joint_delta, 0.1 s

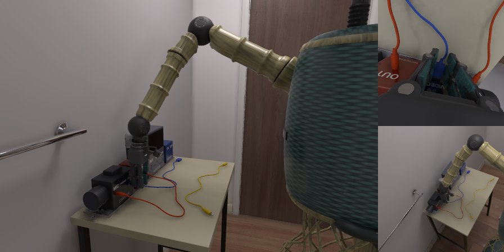R joints 122 8 26 102 -54 -33 58, 730 -62 78, 3 0 -100, 4 100 0, 23. Torso joints 814. Base. Camera 311 733 495, 25 -95 -20, -97 -26 0

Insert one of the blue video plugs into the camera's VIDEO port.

R498499500493500500498477 B500500500
